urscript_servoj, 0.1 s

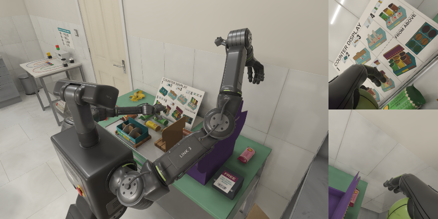R joints 121 23 -66 43 -116 102 -155, 600 -259 1381, 0 0 -100, 98 -19 0, 96, tips 15 -12 123, 21 106 124, 4 106 125, -13 107 122, -28 104 102. L joints 62 44 -72 78 16 -50 55, 680 324 918, 34 26 -90, -93 -1 -36, 66, tips 15 -6 124, 24 -88 125, 6 -88 125, -10 -40 66, -21 -39 59. Torso joints 451. Base. Camera -154 -540 1732, 60 60 -54, 69 -72 -2
servoj([2.1153, 0.3929, -1.1586, 0.7466, -2.0226, 1.7861, -2.7053]) # right
rq_move(0) # right
set_thumb([0.015, -0.012, 0.123]) # right
set_index([0.021, 0.106, 0.124]) # right
set_middle([0.004, 0.106, 0.125]) # right
set_ring([-0.013, 0.107, 0.122]) # right
set_little([-0.028, 0.104, 0.102]) # right
servoj([1.0821, 0.7671, -1.2650, 1.3662, 0.2746, -0.8677, 0.9568]) # left
rq_move(79) # left
set_thumb([0.015, -0.006, 0.124]) # left
set_index([0.024, -0.088, 0.125]) # left
set_middle([0.006, -0.088, 0.125]) # left
set_ring([-0.010, -0.040, 0.066]) # left
set_little([-0.021, -0.039, 0.059]) # left
set_torso([0.451])
set_base([0.000, 0.000, 0.0000])

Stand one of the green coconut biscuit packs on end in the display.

servoj([2.1151, 0.3919, -1.1589, 0.7452, -2.0230, 1.7854, -2.7057]) # right
servoj([1.0789, 0.7290, -1.2665, 1.3736, 0.2515, -0.9162, 0.9639]) # left
set_ring([-0.010, -0.040, 0.065]) # left
set_little([-0.021, -0.039, 0.060]) # left
set_base([0.000, 0.000, -0.0001])
